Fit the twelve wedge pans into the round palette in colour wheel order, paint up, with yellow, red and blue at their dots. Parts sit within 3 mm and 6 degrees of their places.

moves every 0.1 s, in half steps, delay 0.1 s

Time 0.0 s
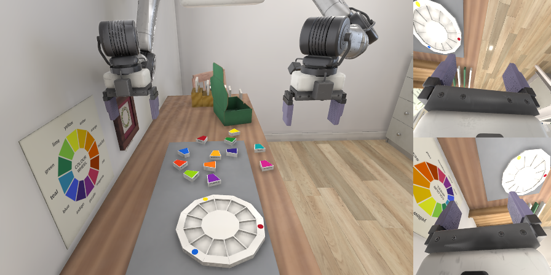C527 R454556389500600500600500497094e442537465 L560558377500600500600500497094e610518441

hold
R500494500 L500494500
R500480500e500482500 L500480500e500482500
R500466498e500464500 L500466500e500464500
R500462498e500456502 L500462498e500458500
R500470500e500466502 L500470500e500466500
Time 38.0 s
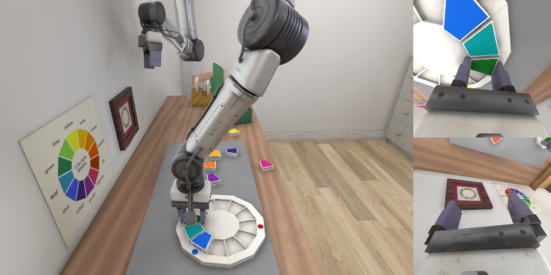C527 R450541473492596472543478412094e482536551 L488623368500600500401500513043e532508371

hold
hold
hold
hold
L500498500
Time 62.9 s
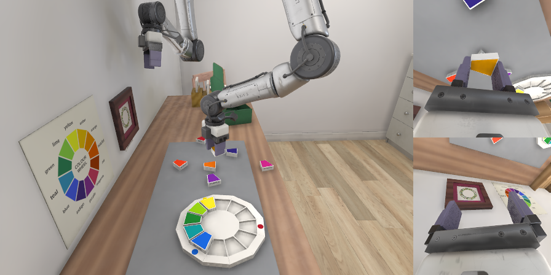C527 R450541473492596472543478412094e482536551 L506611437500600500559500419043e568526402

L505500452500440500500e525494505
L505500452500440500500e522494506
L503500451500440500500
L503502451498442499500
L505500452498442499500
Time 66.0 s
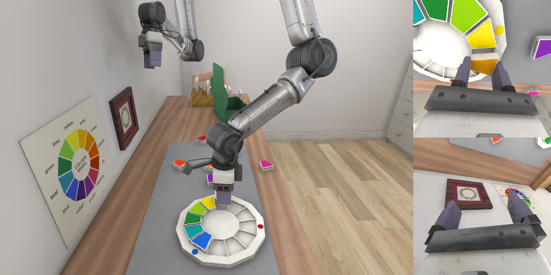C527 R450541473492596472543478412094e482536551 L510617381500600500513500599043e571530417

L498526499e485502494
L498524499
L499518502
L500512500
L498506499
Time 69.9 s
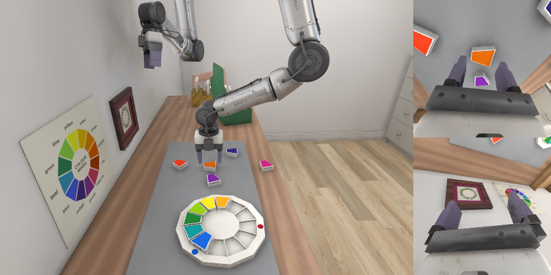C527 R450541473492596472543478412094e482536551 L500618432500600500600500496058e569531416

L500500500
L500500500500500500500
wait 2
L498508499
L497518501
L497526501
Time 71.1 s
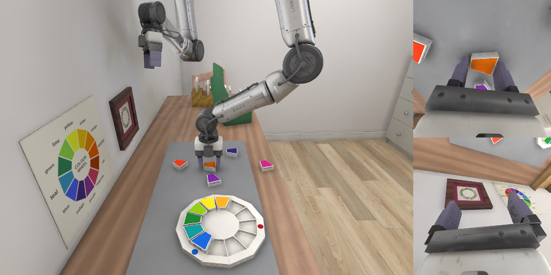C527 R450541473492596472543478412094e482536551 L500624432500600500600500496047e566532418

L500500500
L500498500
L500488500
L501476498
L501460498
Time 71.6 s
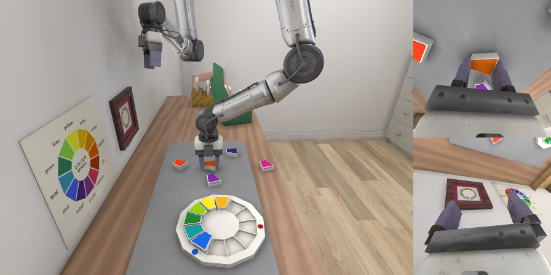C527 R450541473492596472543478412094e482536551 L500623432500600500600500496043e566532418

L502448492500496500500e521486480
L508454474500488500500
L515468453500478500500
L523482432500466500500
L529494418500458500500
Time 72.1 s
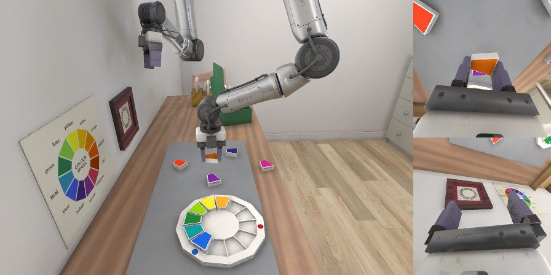C527 R450541473492596472543478412094e482536551 L502612425500600500600500508043e573528413

L530500411500456500500
L531500410500456500500e521482475
L530500409500454500500e518484476
L530500409498454499500e515486481
L530500411498454499500
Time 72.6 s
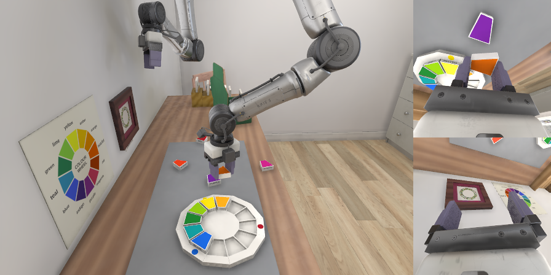C527 R450541473492596472543478412094e482536551 L510612400500600500587500549043e580524407

L530500411500456500500
L528500419500460500500
L524502431500466500500
L514508455500478500500
L506512478500488500500
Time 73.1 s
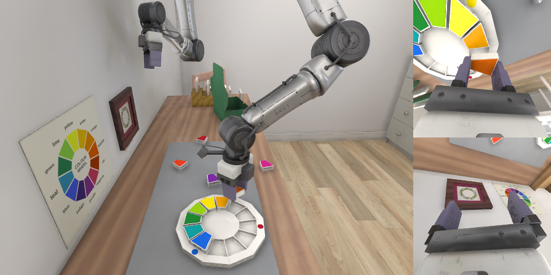C527 R450541473492596472543478412094e482536551 L518612379500600500563500578043e582521404

L501516494
L501518498
L500514500
hold
L499502502
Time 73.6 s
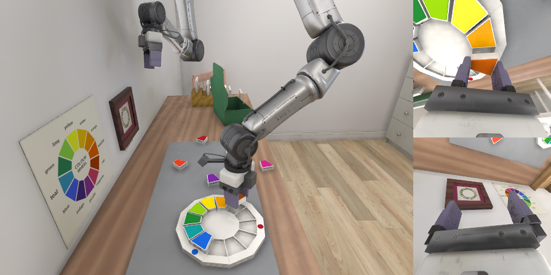C527 R450541473492596472543478412094e482536551 L518616377500600500561500580043e579522404

hold
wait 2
L500506500
L500512500
L500520500
L501524498
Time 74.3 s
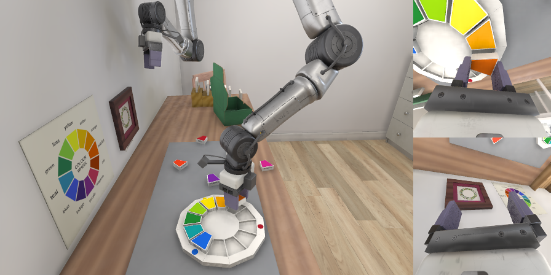C527 R450541473492596472543478412094e482536551 L518618377500600500561500580043e578523405

L500524500e485506498
L500518500
L500510500
L500504500
L500502500
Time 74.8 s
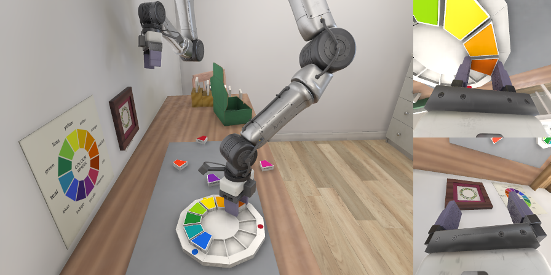C527 R450541473492596472543478412094e482536551 L518623377500600500561500580043e575525405

hold
hold
L502502501500500500515
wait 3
L500502500
hold
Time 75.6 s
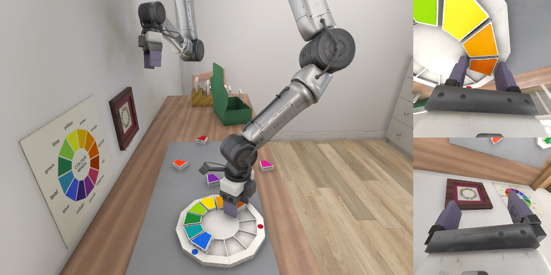C527 R450541473492596472543478412094e482536551 L518623377500600500561500580058e575525405

L500496500
L500488500
L499474502
L496462502500502500500
L489462515500512500500
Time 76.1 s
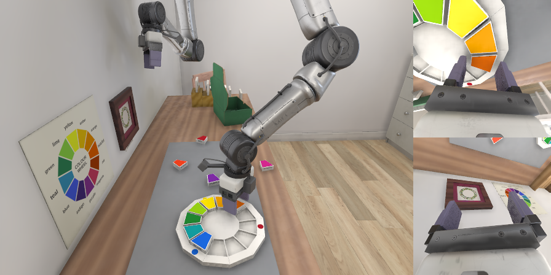C527 R450541473492596472543478412094e482536551 L518619377500600500561500579058e577524405

L475470532500524500500
L458482552500538500500
L443494571500550500500e476510498
L435498580500558500500
L433500584500560500500
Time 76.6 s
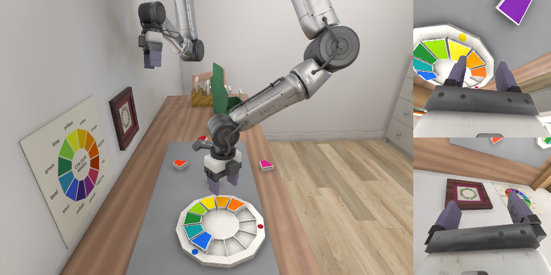C527 R450541473492596472543478412094e482536551 L508613390500600500584500555058e577523404

L432500585500560500500
L433500584500562500500
L431500583500562500500
L433500584500560500500e436518507
L433500584501560498500
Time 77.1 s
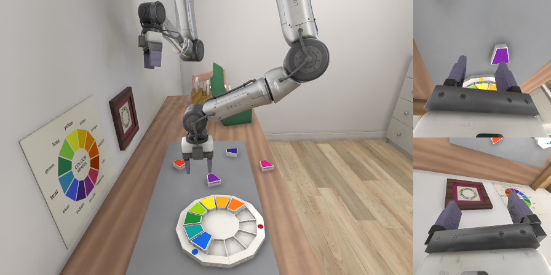C527 R450541473492596472543478412094e482536551 L489614414500600499600500499058e563529407

L432500581500560500500
L436504579502558501500
L445510572502552501500
L458516552500538500500
L475518532500522500500
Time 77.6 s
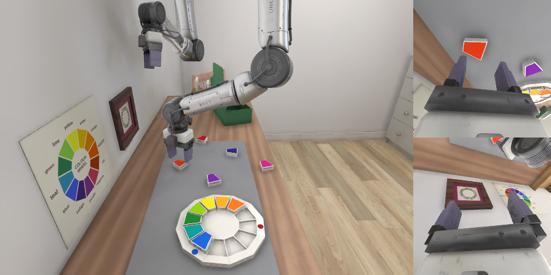C527 R450541473492596472543478412094e482536551 L472615434500600500586500449058e544534411

L490516513500510500500
L498510503
hold
hold
hold
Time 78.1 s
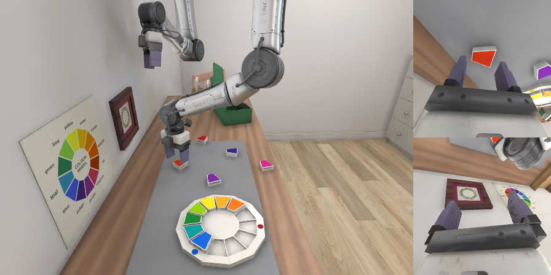C527 R450541473492596472543478412094e482536551 L470618437500600500582500443058e539534414

hold
L500510500
L500518500
L500526500
L500528500500500500490e484502504
L499522502
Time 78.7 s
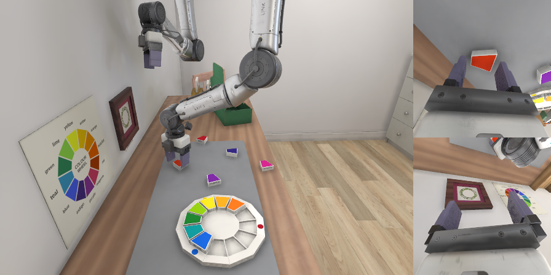C527 R450541473492596472543478412094e482536551 L470623437500600500582500443058e538535416

L497510501
L500504500
hold
hold
L498500499500500500490
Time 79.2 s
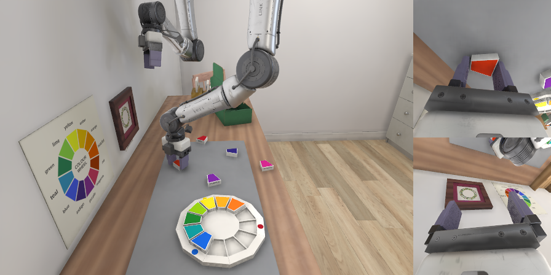C527 R450541473492596472543478412094e482536551 L470625438500600500582500443048e536535416

hold
hold
hold
L500498500
L500488500
L503476499
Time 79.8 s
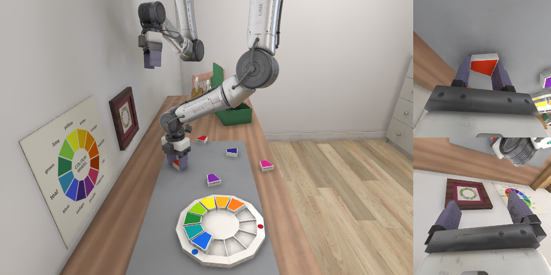C527 R450541473492596472543478412094e482536551 L470624437500600500582500443043e536535416

L504458498
L504448493500498500500
L517454478500490500500
L533468459501482498500
L549484438501474498500
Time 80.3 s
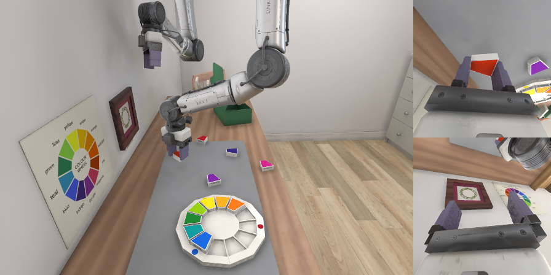C527 R450541473492596472543478412094e482536551 L473613434500600500585500447043e542534412

L559494426500468500500e562480460
L566500418500466500500
L565500415500466500500
L564500417500464500500
L563500419500464500500
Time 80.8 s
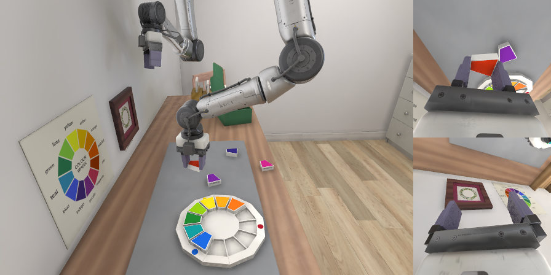C527 R450541473492596472543478412094e482536551 L489612413500600500597500475043e559528402

L563500419500466500500
L564500417500466500500e549468471
L566502418500466500500e545468470
L564500417498466499500e542468476
L564500417498466499500e537470480
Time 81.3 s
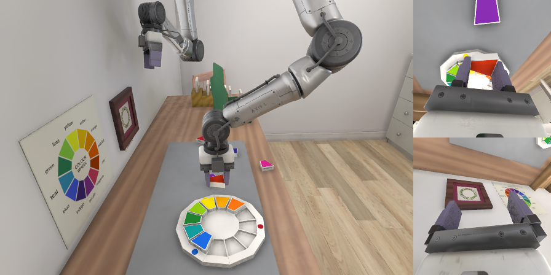C527 R450541473492596472543478412094e482536551 L507612390500600500600500509043e573520395

L563500419500466500500e532470481
L558500427500468500500e526474483
L549502438500474500500
L532508461500484500500
L516514479500492500500
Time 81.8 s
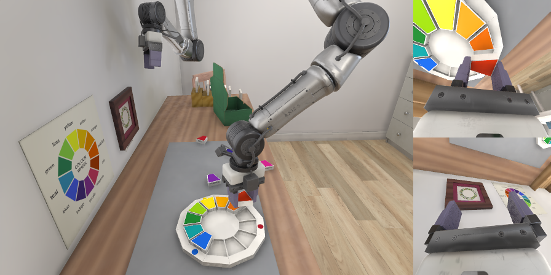C527 R450541473492596472543478412094e482536551 L522612371500600500593500536043e581513390

L504518493500496500500
L500518500
L499512502
L500506500
hold
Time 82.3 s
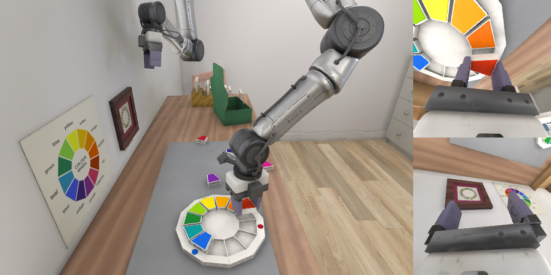C527 R450541473492596472543478412094e482536551 L523616369500600500592500539043e580515391

hold
hold
L500506500
L499514502
L499522502
L499526502
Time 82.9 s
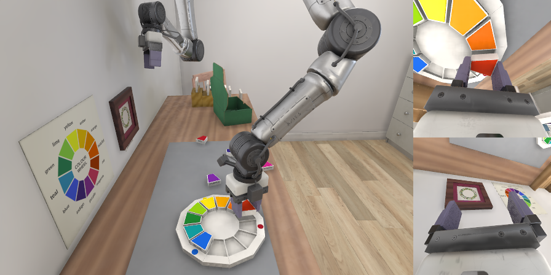C527 R450541473492596472543478412094e482536551 L523618369500600500592500539043e579516391

L498524499
L498518499
L500512500
L501506498
hold
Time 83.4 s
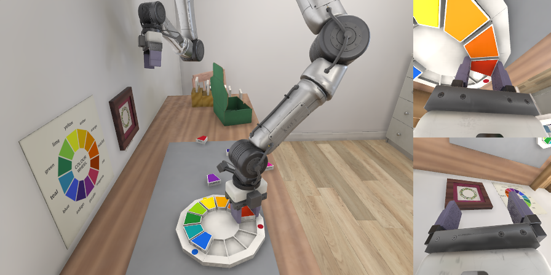C527 R450541473492596472543478412094e482536551 L523623369500600500592500539043e575518393

hold
L500504500500500500515
hold
hold
hold
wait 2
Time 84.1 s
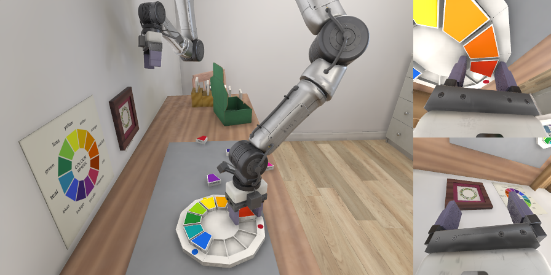C527 R450541473492596472543478412094e482536551 L523624369500600500592500539058e575519393

L500496500
L500486500
L502474501
L501462503500502500500
L496462519500512500500
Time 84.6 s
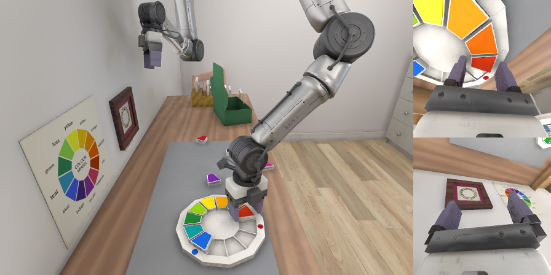C527 R450541473492596472543478412094e482536551 L523619369500600500592500538058e577517392

L489470540500524500500
L483482566500538500500
L476492585500552500500
L473498598500560500500e494508506
L472500604500562500500e489512507
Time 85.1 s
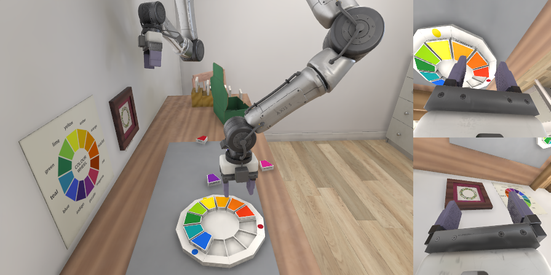C527 R450541473492596472543478412094e482536551 L519613386500600500600500505058e581515392

L472500604500564500500
L472500604502562501500
L472500604500562500500
L472500604500562500500
L470500603500562500500
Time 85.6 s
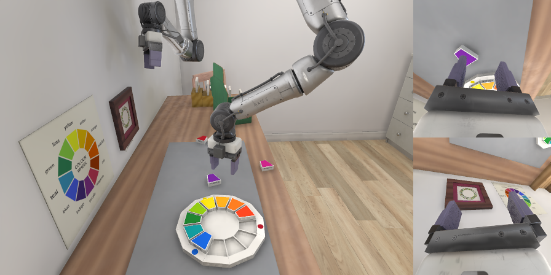C527 R450541473492596472543478412094e482536551 L511613414500600499585500447058e577520396

L472500604500562500500e457526522
L472500604501562498500
L470500603501564498500
L472500604500562500500
L472500604502562501500
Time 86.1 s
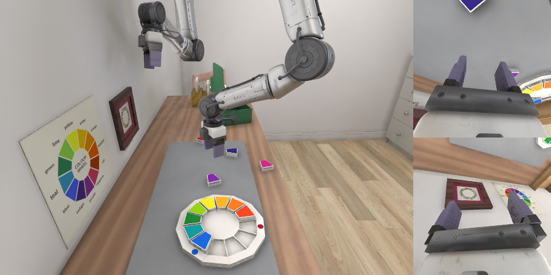C527 R450541473492596472543478412094e482536551 L503614443500600500540500408058e565527404

L472500604502562501500
L471498601500562500500e436524539
L475498603500562500500e429522542
L472500604500562500500
L473506598500558500500
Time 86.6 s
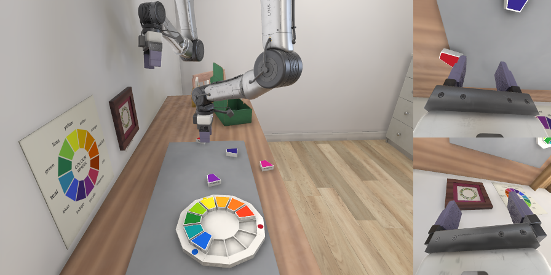C527 R450541473492596472543478412094e482536551 L496614471500600500481500402058e549534415

L476512585500552500500
L484516564501540498500
L490518538501522498500
L495516516500510500500
L500510504
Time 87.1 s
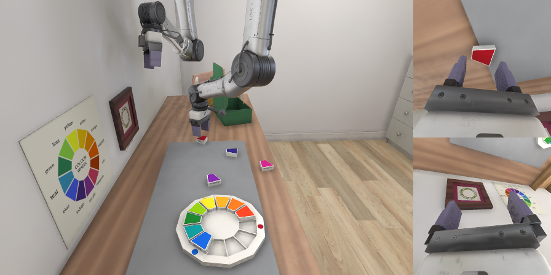C527 R450541473492596472543478412094e482536551 L491617489500600500447500415058e534537428

hold
L500500500
hold
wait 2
L500510500
L501518498
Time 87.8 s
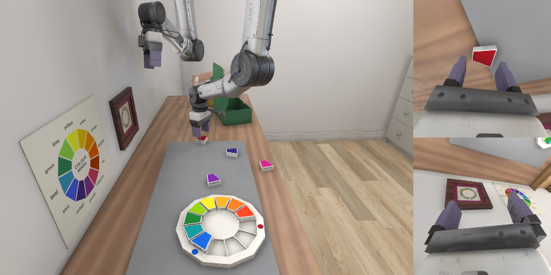C527 R450541473492596472543478412094e482536551 L491618489500600500446500416058e534537429

L501526498
L500528500500498500490
L500520500
L500510500500500500480
L500504500
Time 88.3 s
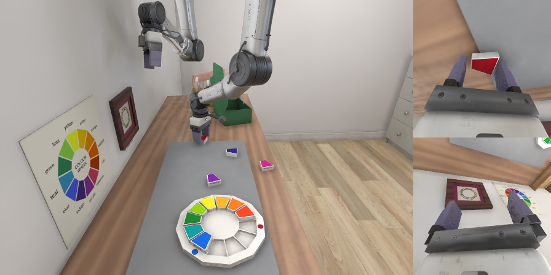C527 R450541473492596472543478412094e482536551 L491625489500600500447500415058e533537432

hold
hold
hold
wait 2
L501490498
L501476498
